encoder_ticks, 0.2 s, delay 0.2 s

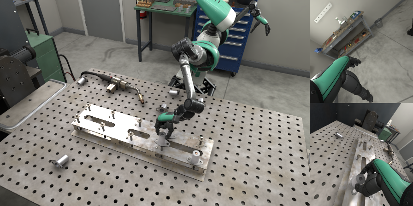R joints 30 130 -70 70 -72 91 -38, 29 -783 169, -6 -21 -98, -97 23 1, 16, tips 15 24 124, 15 66 125, 7 45 63, -10 42 56, -22 42 51. L joints 5 62 54 120 76 -108 6, 367 469 226, 0 0 -100, -100 0 0, 96, tips 15 12 123, 21 -106 124, 4 -106 125, -13 -107 122, -28 -104 102. Torso joints 211. Base. Camera 254 -1409 916, -30 71 -64, 92 39 0
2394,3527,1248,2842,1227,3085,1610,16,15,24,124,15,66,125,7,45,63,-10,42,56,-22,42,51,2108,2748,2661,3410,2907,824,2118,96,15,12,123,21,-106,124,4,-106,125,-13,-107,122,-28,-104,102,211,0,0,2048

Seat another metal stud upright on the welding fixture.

2401,3522,1231,2860,1226,3061,1637,1,16,41,120,17,49,120,7,44,63,-10,42,56,-21,42,51,2108,2748,2660,3410,2907,824,2118,96,15,12,123,21,-106,124,4,-106,125,-13,-107,122,-28,-104,102,211,0,0,2048
